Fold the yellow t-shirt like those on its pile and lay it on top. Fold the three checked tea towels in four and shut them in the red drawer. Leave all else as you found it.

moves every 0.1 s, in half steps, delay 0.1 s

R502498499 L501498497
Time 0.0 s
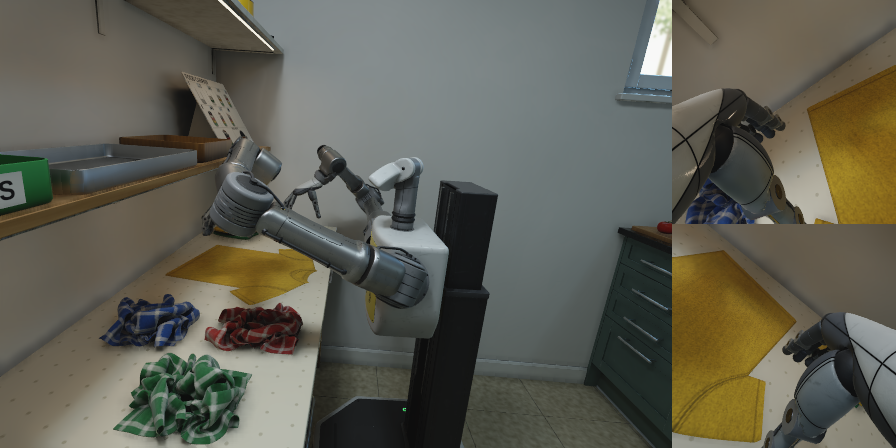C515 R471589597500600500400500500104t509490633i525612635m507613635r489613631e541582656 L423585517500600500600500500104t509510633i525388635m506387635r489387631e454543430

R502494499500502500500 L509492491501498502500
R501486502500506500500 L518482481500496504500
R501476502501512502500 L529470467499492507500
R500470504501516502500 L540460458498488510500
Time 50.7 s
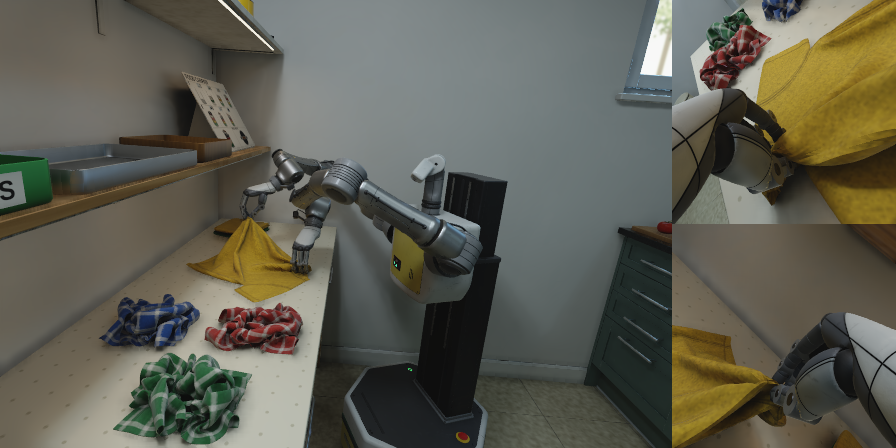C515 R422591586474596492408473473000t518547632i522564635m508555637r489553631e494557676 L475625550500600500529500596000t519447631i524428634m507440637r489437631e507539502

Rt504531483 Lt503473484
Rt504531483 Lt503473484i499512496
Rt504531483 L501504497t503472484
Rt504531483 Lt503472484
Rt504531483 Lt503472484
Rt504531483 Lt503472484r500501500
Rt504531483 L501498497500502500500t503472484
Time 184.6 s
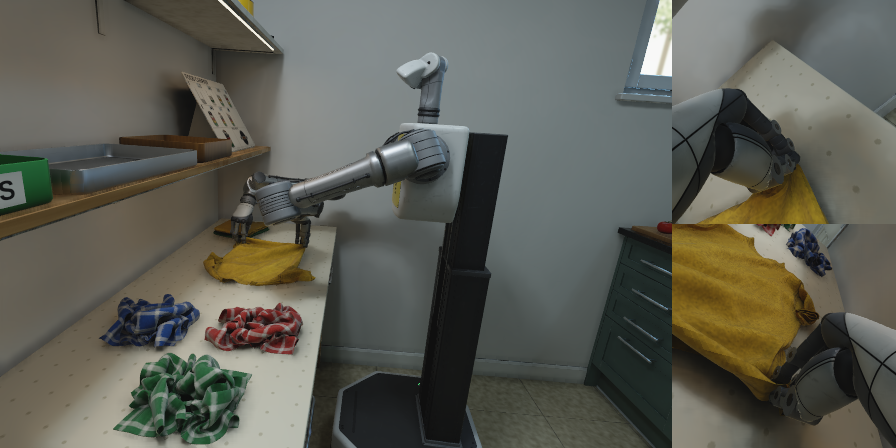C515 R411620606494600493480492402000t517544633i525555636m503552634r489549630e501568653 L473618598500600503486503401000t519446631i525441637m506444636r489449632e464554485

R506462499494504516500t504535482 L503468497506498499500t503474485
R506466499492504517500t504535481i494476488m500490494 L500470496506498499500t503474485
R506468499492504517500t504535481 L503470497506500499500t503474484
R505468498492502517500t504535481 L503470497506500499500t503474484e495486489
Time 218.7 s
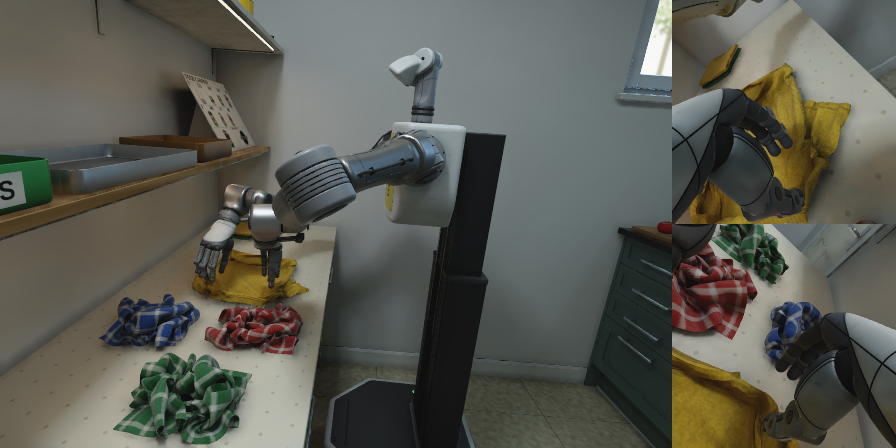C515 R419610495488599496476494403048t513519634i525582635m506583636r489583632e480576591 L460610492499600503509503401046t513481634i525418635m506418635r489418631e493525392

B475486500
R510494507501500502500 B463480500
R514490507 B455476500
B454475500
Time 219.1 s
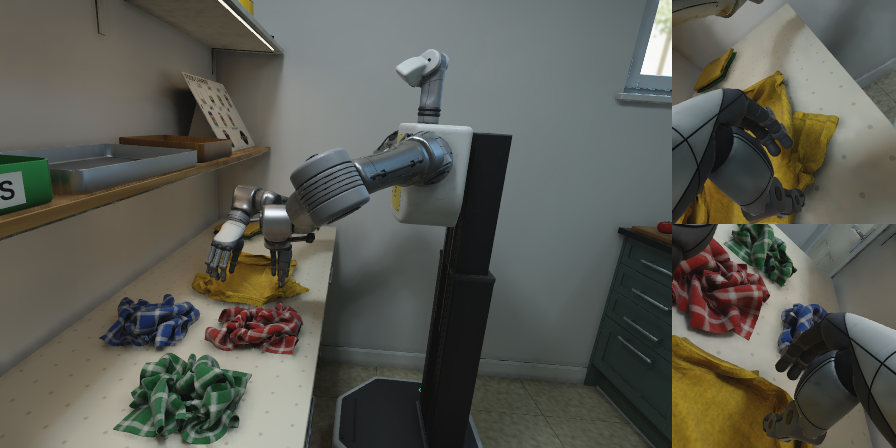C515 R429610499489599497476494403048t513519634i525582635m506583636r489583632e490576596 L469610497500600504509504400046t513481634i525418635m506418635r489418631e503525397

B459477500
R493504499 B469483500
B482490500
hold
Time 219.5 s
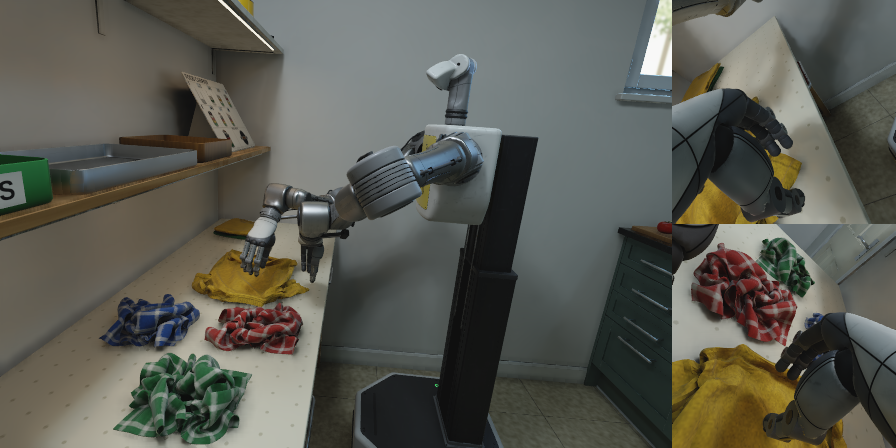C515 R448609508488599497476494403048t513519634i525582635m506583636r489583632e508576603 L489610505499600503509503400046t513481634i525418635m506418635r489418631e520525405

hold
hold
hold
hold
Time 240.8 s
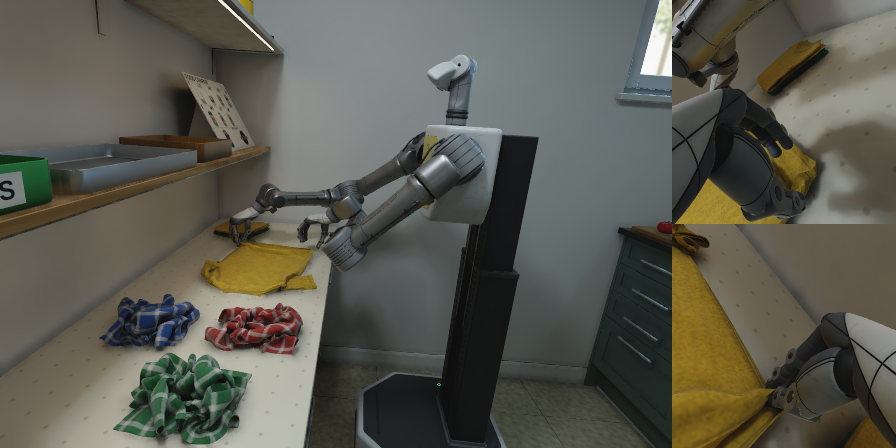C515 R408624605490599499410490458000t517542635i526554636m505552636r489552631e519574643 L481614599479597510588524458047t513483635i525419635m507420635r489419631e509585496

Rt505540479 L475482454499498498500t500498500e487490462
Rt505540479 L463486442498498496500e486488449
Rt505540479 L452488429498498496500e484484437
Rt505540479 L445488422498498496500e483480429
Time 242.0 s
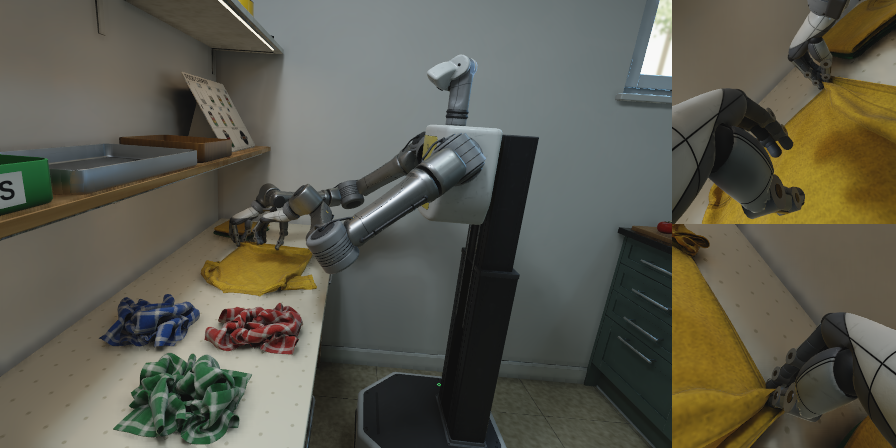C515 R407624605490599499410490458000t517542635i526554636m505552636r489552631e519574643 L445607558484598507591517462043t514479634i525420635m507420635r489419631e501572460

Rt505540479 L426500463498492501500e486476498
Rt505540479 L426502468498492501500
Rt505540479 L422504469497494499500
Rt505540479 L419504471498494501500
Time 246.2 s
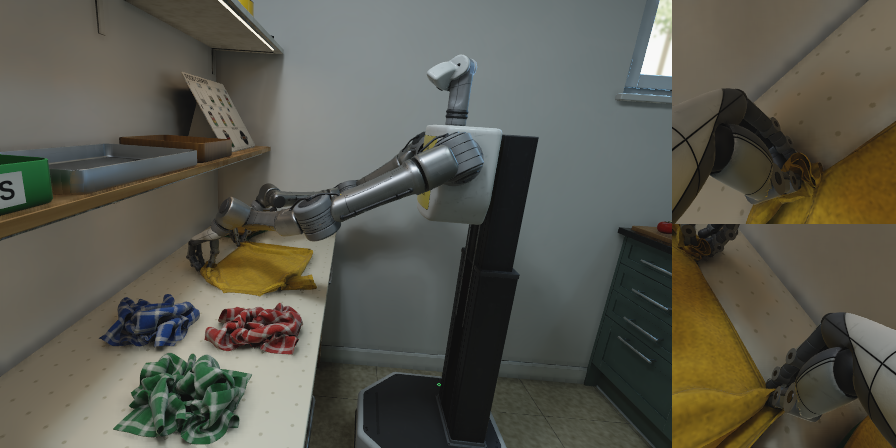C515 R408624605490599499410490458000t517542635i526554636m505552636r489552631e519574643 L395625543498600500598502483008t516464635i525440636m507438636r489439632e491561483

Rt505540479 Lt501492499i500506500m500506500r500506500
Rt505540479 Lt502491499i500507499m500506500r500506500
Rt505540479 Lt501495498m500506499r500505500
Rt505540479 Lt501491497m500503498
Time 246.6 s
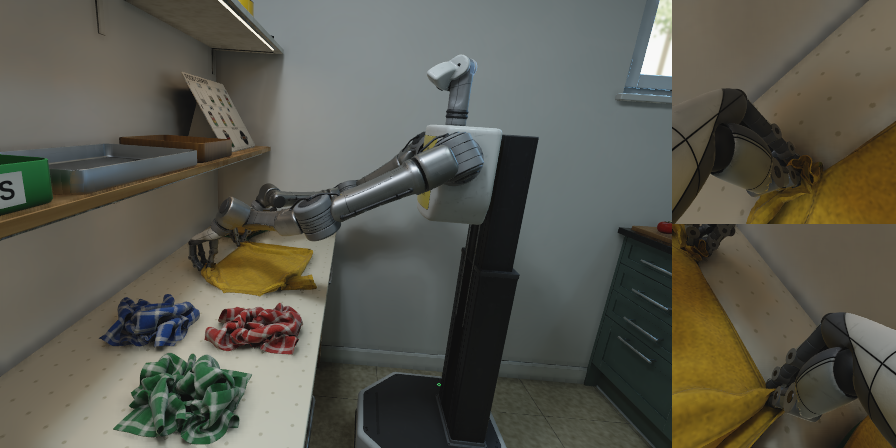C515 R408624605490599499410490458000t517542635i526554636m505552636r489552631e519574643 L395624543498600500598502483001t516461636i526445636m507443637r489446632e491561483

Rt505540479 Lt503475491i497512495m499507496
Rt505540479 Lt505461483i495519491m499511494
Rt505540479 L504500498t506454477i493523489m499513493
Rt505540479 Lt506455477
Rt505540479 Lt506456477i494524488
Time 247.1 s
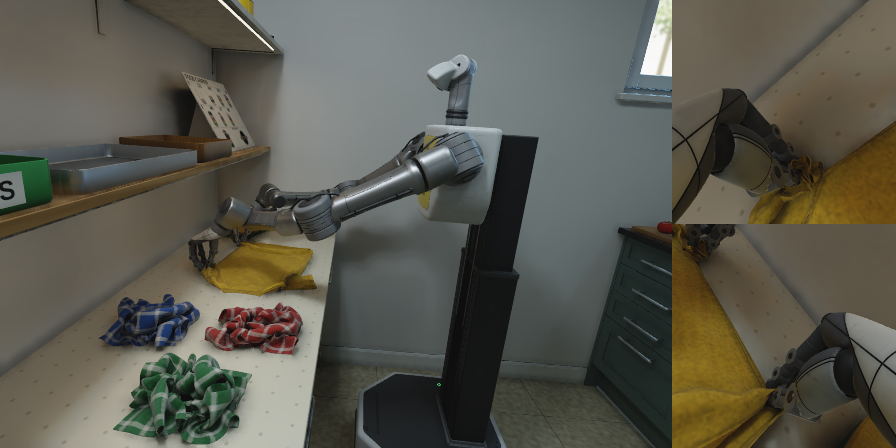C515 R408624605490599499410490458000t517542635i526554636m505552636r489552631e519574643 L395625543498600500598502483000t517459635i525445636m507444636r489448632e491561483

Rt505540479 Lt506456477
Rt505540479 Lt506456477
Rt505540479 L502502499t506456477
Rt505540479 Lt506456477
Rt505540479 L502502499t506456477
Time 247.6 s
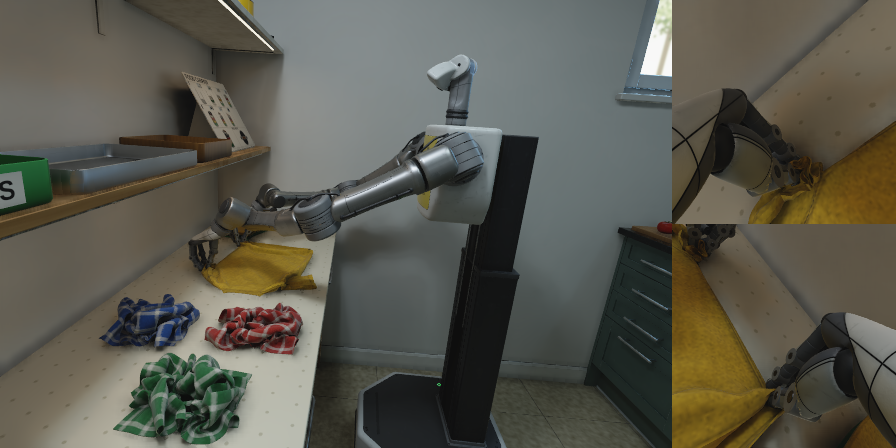C515 R408624605490599499410490458000t517542635i526554636m505552636r489552631e519574643 L395625543498600500598502483000t517459635i526446636m509444636r489448632e491561484

Rt505540479 Lt506456477
Rt505540479 Lt506456477
Rt505540479 Lt506456477
Rt505540479 Lt506456477
Rt505540479 Lt506456477
Rt505540479 Lt506456477
Rt505540479 Lt506456477
Rt505540479 Lt506456477
Rt505540479 Lt506456477
Rt505540479 Lt506456477
Rt505540479 Lt506456477
Rt505540479 Lt506456477
Rt505540479 Lt506456477
Rt505540479 Lt506456477
Rt505540479 Lt506456477
R502494499t505540479 L503496497500500504500t506456477
R502488499t505540479 L503484492501502506500t506456477
R505480498t505540479 L505468487501502511500t506456477
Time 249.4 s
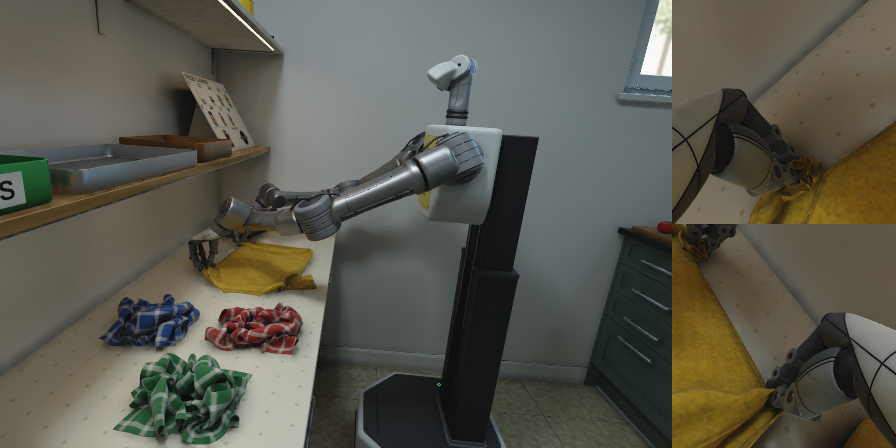C515 R408623605490599499410490458000t517542635i526554636m505552636r489552631e519574643 L395624543497600500598503483000t517459635i526445636m509444636r489448632e491561483

R508476499499500503500t505540479 L507456481500502513500t506456477e501494458
R510472498500500504500t505540479 L510450478500502515500t506456477
R513474499t505540479e503494512 L508448479501504517500t506456477
R513476500499502503500t505540479e503494512 L508450479501504517500t506456477
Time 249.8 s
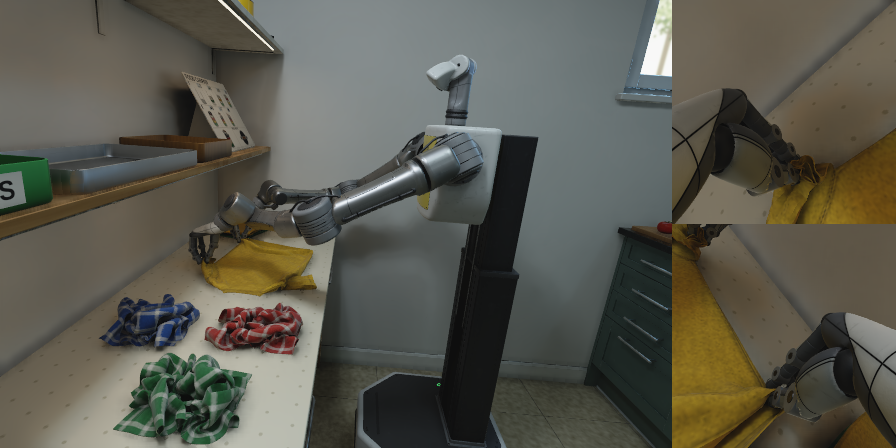C515 R408619605488599499410489458000t517542635i526554636m505552636r489552631e520574645 L395616539488599500597512481000t517459635i526445636m509444636r489448632e491560473

R513478500t505540479 L508454479501502517500t506456477
R515482500t505540479 L512456479500502515500t506456477
R517484499500504500500t505540479 L518458481499504512500t506457477
R519484498499506498500t505540479 L524460480498504510500t506457477
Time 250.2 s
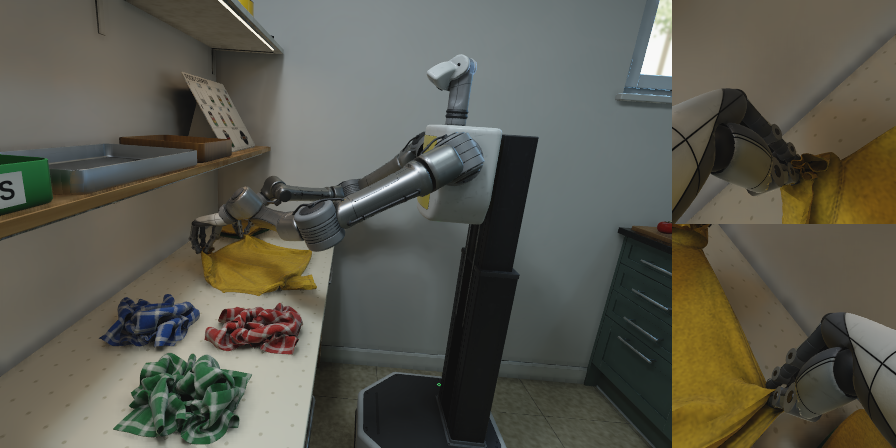C515 R411615605487599498410488459000t517542635i526554636m505552636r489552631e522573648 L396606535475597501595524479000t517459635i526445636m509444636r489448632e493561463

R522484499499506498500t505540479 L533464481500504509500t506457477
R524486500501504497500t505540479 L542464481500504509500t506457477e513498457
R526488499501504497500t505540479 L550466479500502509500t506457477e515498456
R526490499499504498500t505540479 L552472483499502507500t506457477
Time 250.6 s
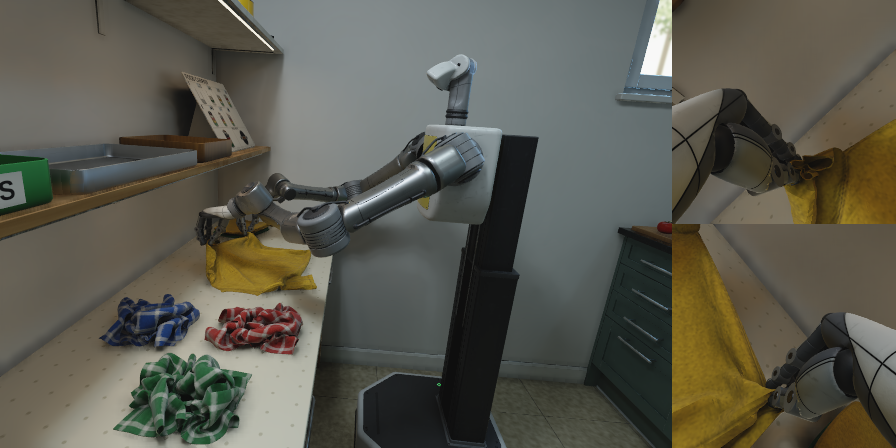C515 R415612605488599499408488463000t517542635i526554636m505552636r489552631e525575650 L402598531468595501592531476000t517459635i526445636m509443636r489448632e496560454

R524494500499504498500t505540479 L548476485498504505500t506457477
R521496502501504497500t505540479 L538482487498502505500t506457477
R516496501t505540479 L529488491t506457477
R509498500499502498500t505540479 L517494494t506457477
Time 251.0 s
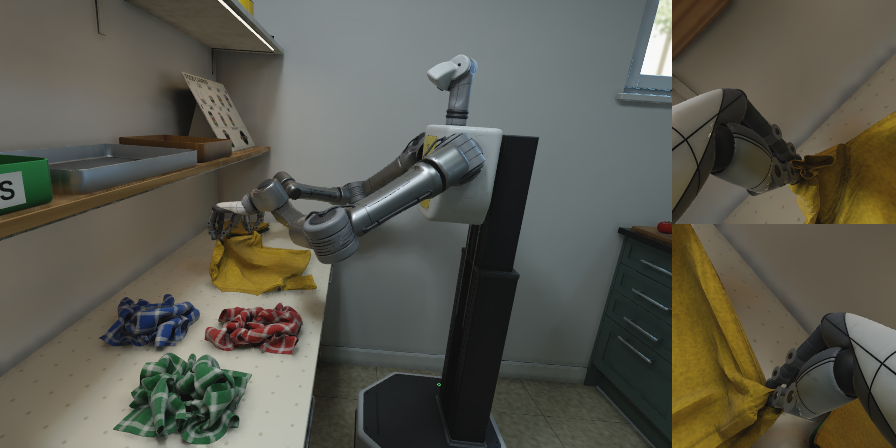C515 R420610605489599499407489465000t517542635i526554636m505552636r489552631e528576652 L411593529463593501590536474000t517458635i526445636m509444636r489448632e500561445

R504500500t505540479 L507498497500502500500t506457477
Rt505540479 Lt506457477
Rt505540479 L501498497t506457477
Rt505540479 Lt506457477
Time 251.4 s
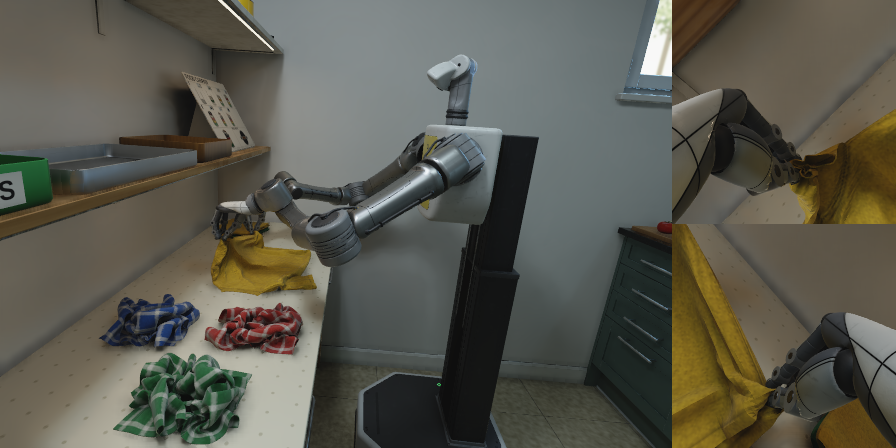C515 R421610605490599498406490467000t517542635i526554636m505552636r489552631e528576652 L414592528462593502589537473000t517458635i526445636m509444636r489448632e502562444

Rt505540479 Lt506457477
Rt505540479 Lt506457477
Rt505540479 Lt506457477
Rt505540479 Lt506457477
Rt505540479 Lt506457477
Rt505540479 Lt506457477
Rt505540479 Lt506457477
Rt505540479 Lt506457477
Rt505540479 Lt506457477
Rt505540479 Lt506457477
Rt505540479 Lt506457477
Rt505540479 Lt506457477
Rt505540479 Lt506457477
Rt505540479 Lt506457477
Rt505540479 Lt506457477
Rt505540479 Lt506457477
Rt505540479 Lt506457477
Rt505540479 Lt506457477
Rt505540479 Lt506457477
Rt505540479 Lt506457477
Rt505540479 Lt506457477
Rt505540479 Lt506457477
Rt505540479 Lt506457477
Rt505540479 Lt506457477
Rt505540479 Lt506457477
Rt505540479 Lt506457477
Rt505540479 Lt506457477
Rt505540479 Lt506457477
Rt505540479 Lt506457477
Rt505540479 Lt506457477
Rt505540479 Lt506457477
Rt505540479 Lt506457477
Rt505540479 Lt506457477
Rt505540479 Lt506457477
Rt505540479 Lt506457477
Rt505540479 Lt506457477
Rt505540479 Lt506457477
Rt505540479 Lt506457477
Rt505540479 Lt506457477
Rt505540479 L502498499t506457477
R507498501t505540479 L511500499499498498500t506457477
R512500501502502499500t505540479 L520502500498498496500t506457477
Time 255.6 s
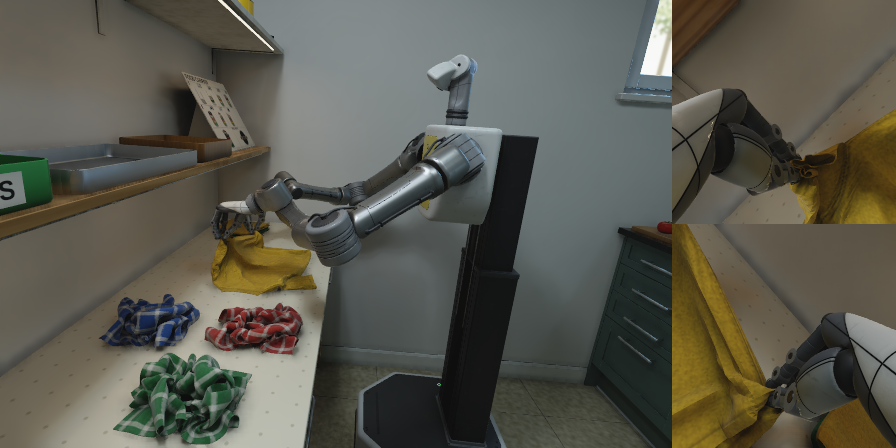C515 R421610605490600498406490467000t517542635i526554636m505552636r489552631e528576652 L414592528463593501589536474000t517458635i526445636m509444636r489448632e501562444

R516502501502504499500t505540479 L529504500499500494500t506457477
R520502500499504498500t505540479 L536506501500500491500t506457477e500496496
R522502499499504498500t505540479 L540510501499500489500t506457477
R522502501501504497500t505540479 L541512503499500487500t506457477
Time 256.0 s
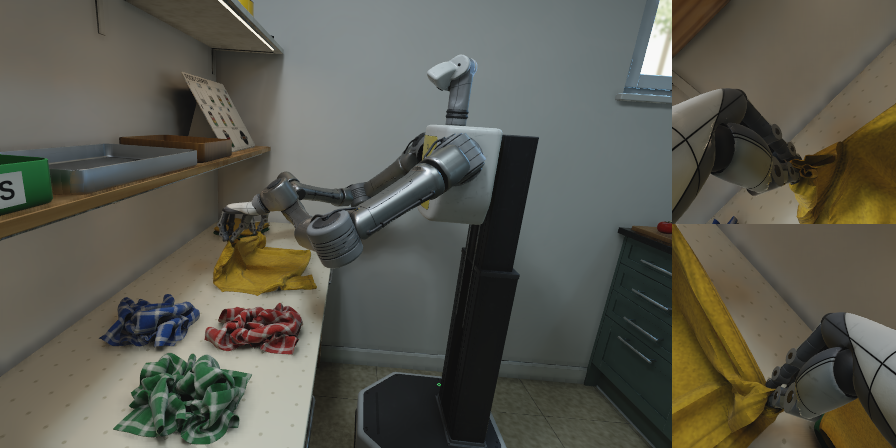C515 R424611605491600499405491469000t517542635i526554636m505552636r489552631e530578653 L421593528467594501591532474000t517458635i526445636m509445636r489448632e502562443

R522504501501504497500t505540479 L541516503499500487500t506457477
R520504500501506497500t505540479 L541518503499500487500t506458477
R519506498501506497500t505540479 L539518504499500489500t506458477
R519506498501504497500t505540479 L537520505499500489500t506458477
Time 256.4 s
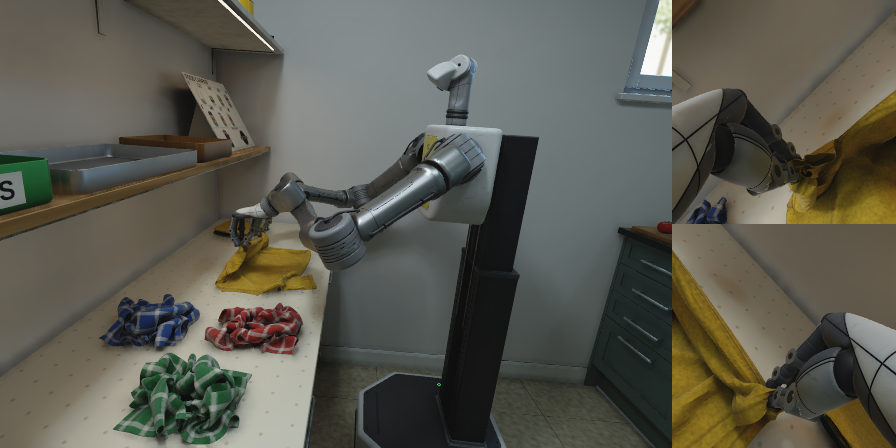C515 R429612605493600499404493473000t517542635i526554636m505552636r489552631e533580654 L430597529476597501594524474000t517458635i526445636m508445636r489448632e504563442

R520508500501504497500t505540479 L538524507499500489500t506458477
R518508501499504498500t505540479 L536528506499500489500t506458477e503508503
R515510500499504498500t505540479 L536530506499500489500t506458477e503508503
R515510500501506497500t505540479 L533530505500500491500t506458477
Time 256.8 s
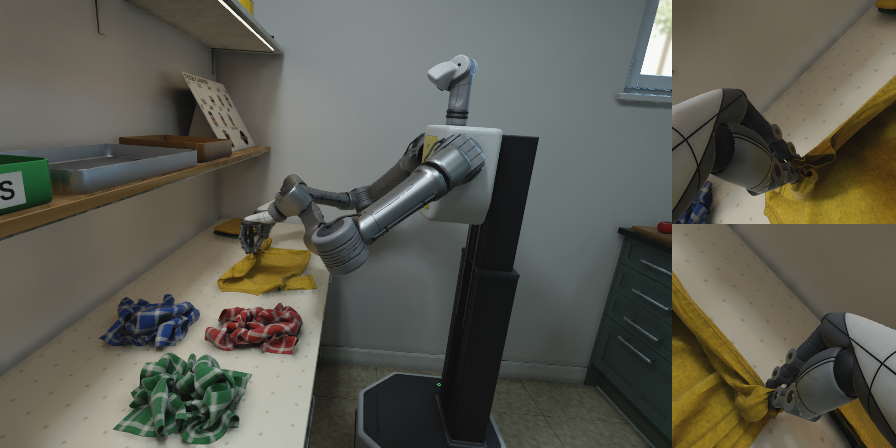C515 R432614605494600499403494476000t517542635i526554636m505552636r489552631e535582654 L438603531483599501595516474000t517458635i526445636m508445636r489448632e505566442

R515512500501506497500t505540479 L531532506500500491500t506458477
R515512500501504497500t505540479 L530532504499500489500t506458477
R514512498499504498500t505540479 L528534505498500490500t506458477
R513512499500504500500t505540479 L526534504499500492500t506458477
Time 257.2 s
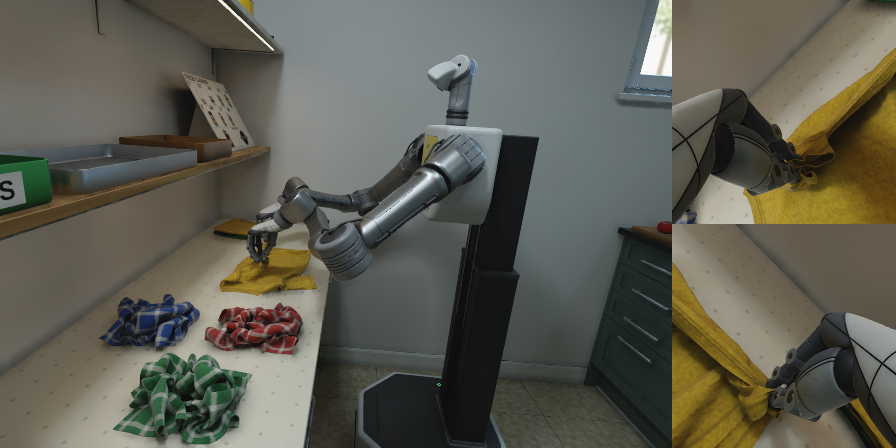C515 R435617605496600500402496480000t517542635i526554636m505551636r489552631e538584653 L445611532491600501596509474000t517458635i526445636m508445636r489448632e507569442

R511514499500504500500t505540479 L521532503501500493500t506458477
R509512500t505540479 L519530502501500493500t506458477
R507508501500502500500t505540479 L513522500t506458477
R504506500t505540479 L509514500499500498500t506458477
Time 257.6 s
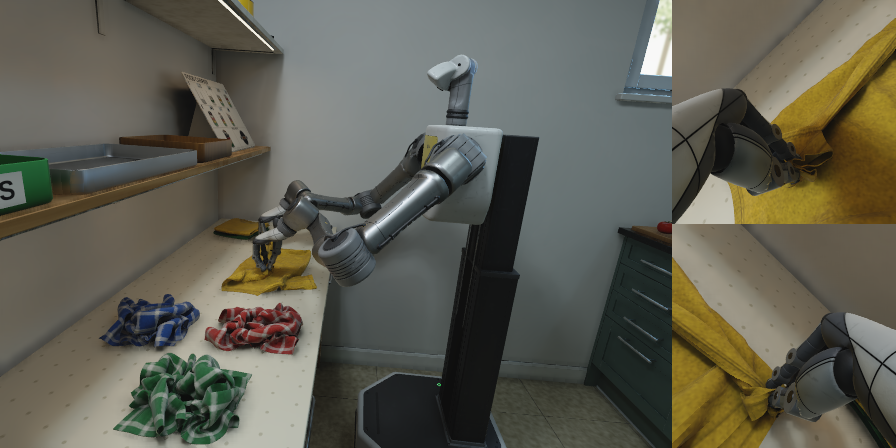C515 R437620605496600500402496482000t517542635i526554636m505551636r489552631e540586653 L449618533496600501596504474000t517458635i526445636m508445636r489448632e509572443

Rt505540479 L506508499499500498500t506458477
Rt505540479 Lt506458477
Rt505540479 Lt506458477
Rt505540479 Lt506458477
Rt505540479 Lt506458477
Rt505540479 Lt506458477
Rt505540479 Lt506458477
Rt505540479 L500496500t506458477
R500490500t505540479 L496486500501500502500t506458477e491488500
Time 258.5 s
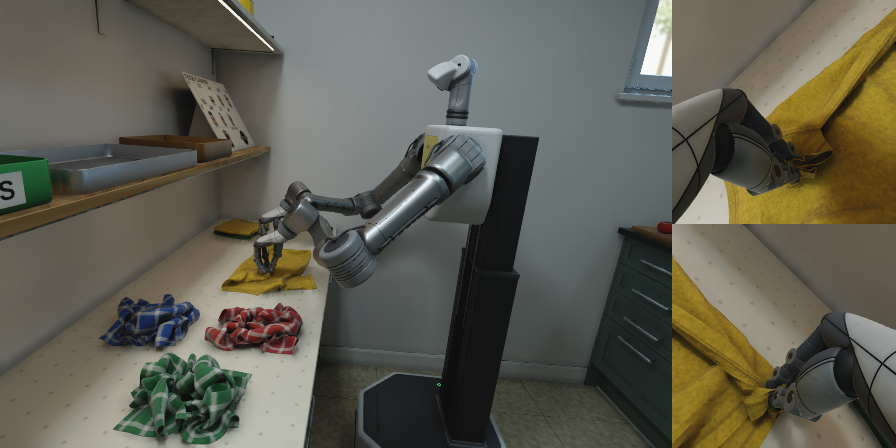C515 R437621605496600500402496482000t517542635i526554636m505551636r489552631e540586652 L450620533497600500596503474000t517458635i526445636m508445636r489448632e510573443

R497482499t505540479 L490476498t506458477
R496476500t505540479 L481466498500500504500t506458477
R491472500500498500500t505540479 L472460497501500506500t506458477
R487472500500496500500t505540479 L468458497501500506500t506458477
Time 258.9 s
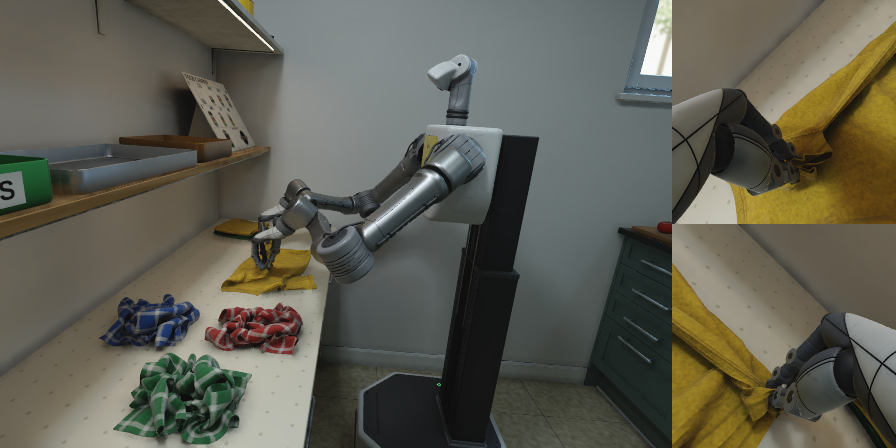C515 R437618605496600500402496482000t517542635i526554636m505551636r489552631e539585653 L447615533495600501596505474000t517458635i526445636m508445636r489448632e508571443

R482476499t505540479 L463460497501500508500t506458477
R482482499500498500500t505540479 L459466497500500509500t506458477
R480484500500496500500t505540479 L457470498500500509500t506458477
R476490500t505540479 L453472499500500509500t506458477e482480508
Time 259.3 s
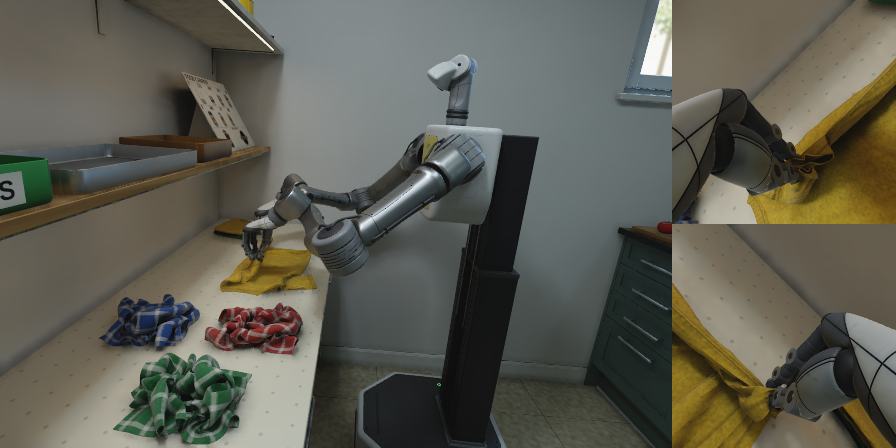C515 R433613605497600500402497480000t517542635i526554636m505551636r489552631e535582653 L438607532490599501596510474000t517458635i526445636m508445636r489448632e505567443

R471492500500498500500t505540479 L451474498500500509500t506458477e481480511
R470494501500496500500t505540479 L446478498501500511500t506458477e485486511
R469492499t505540479 L446484498501500508500t506458477
R471496500499498503500t505540479 L448490497501500508500t506458478
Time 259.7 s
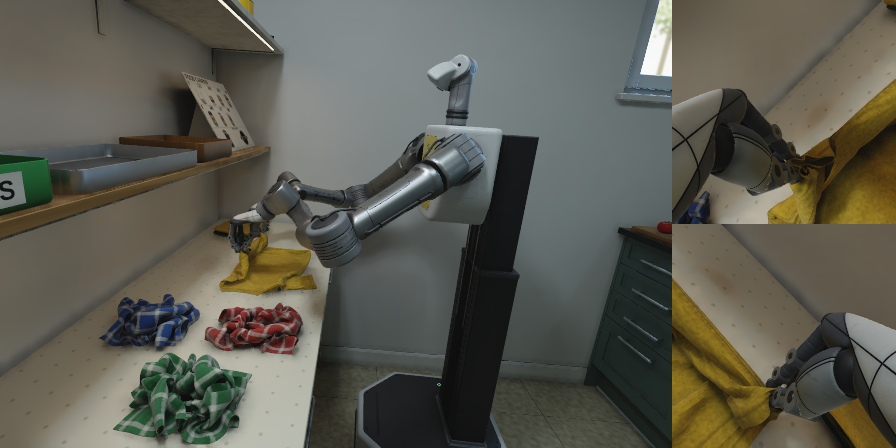C515 R426612605497600499403497478000t517542635i526554636m505551636r489552631e530579651 L427602532483599501595516474000t517458635i526445636m508445636r489448632e501563446

R473500499499498503500t505540479 L451496498t506458478
R474504501501498502500t505540479 L453506499500500504500t506458477
R472508502500498500500t505540479 L452512500t506458477
R474514501500498500500t505540479 L452522500t506458478
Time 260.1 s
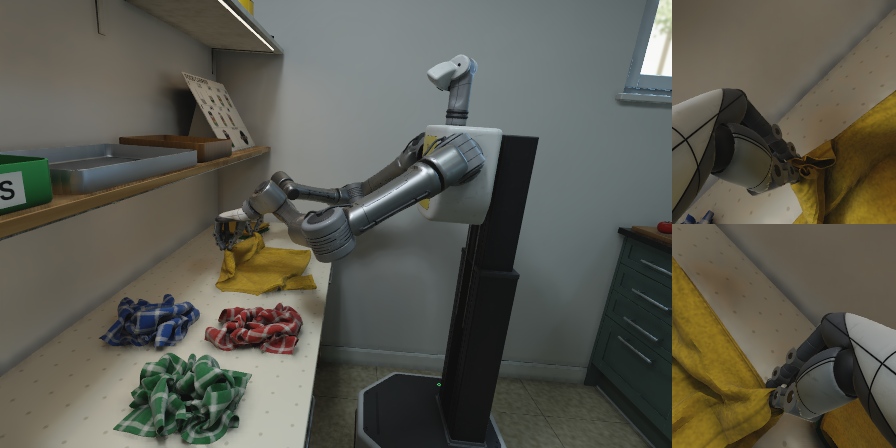C515 R420612605497600499403497476000t517542635i526554636m505551636r489552631e525577648 L417602532480598501595519474000t517458635i526445636m508445636r489448632e499561450

R477518502501498502500t505540479 L454528501t506458478
R478518501501498502500t505540479 L461532500t506458478e488502532
R481518502500498500500t505540479 L467530500t506458477
R487514501t505540479 L476524500t506458477
